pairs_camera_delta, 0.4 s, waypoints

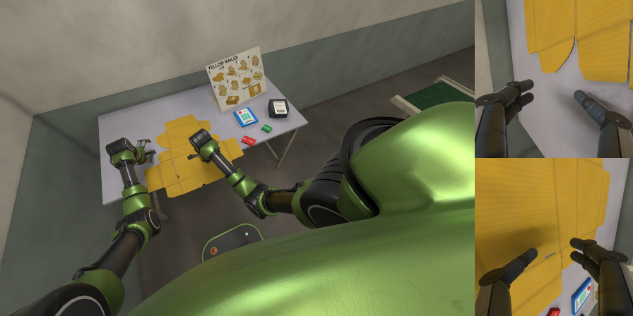R -188 -37 887, -26 -13 96, -32 -92 -21, 50, tips 0 -34 145, 12 33 147, -12 33 147. L -499 -52 896, -9 -35 93, 13 92 36, 62, tips 0 40 146, 12 -39 147, -12 -39 147. Base. Camera 820, 0 -50 -87

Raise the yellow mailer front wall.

R: position x=-50 y=+100 z=-47 rotation rx=+8.6 ry=-3.1 rz=+2.0 grip=+1 thumb thumb_x=+0 thumb_y=+0 thumb_z=+0 index index_x=+0 index_y=+0 index_z=+0 middle middle_x=+0 middle_y=+0 middle_z=+0 | L: position x=-7 y=-15 z=+2 rotation rx=+18.3 ry=+3.1 rz=+11.6 grip=+8 thumb thumb_x=+0 thumb_y=+4 thumb_z=+0 index index_x=+0 index_y=-5 index_z=+0 middle middle_x=+0 middle_y=-3 middle_z=+0
